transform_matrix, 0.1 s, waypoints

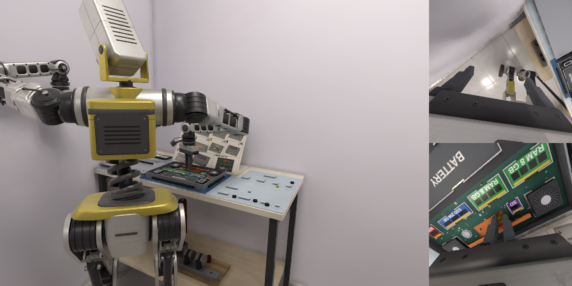R 425 -258 34, 0 0 -100, 88 47 0, 11. L 369 290 294, 0 0 -100, 0 -100 0, 110. Base. Camera -828 -76 427, 95 -24 -20, -24 -97 3
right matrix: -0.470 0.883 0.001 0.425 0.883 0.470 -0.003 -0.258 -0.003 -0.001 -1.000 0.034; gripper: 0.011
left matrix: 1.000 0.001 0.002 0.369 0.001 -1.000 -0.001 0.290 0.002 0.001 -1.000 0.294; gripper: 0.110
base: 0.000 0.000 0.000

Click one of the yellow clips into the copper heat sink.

right matrix: -0.470 0.882 -0.002 0.425 0.882 0.470 -0.002 -0.258 -0.001 -0.003 -1.000 0.023; gripper: 0.006
left matrix: 1.000 0.001 0.000 0.370 0.001 -1.000 0.000 0.291 0.000 0.000 -1.000 0.293
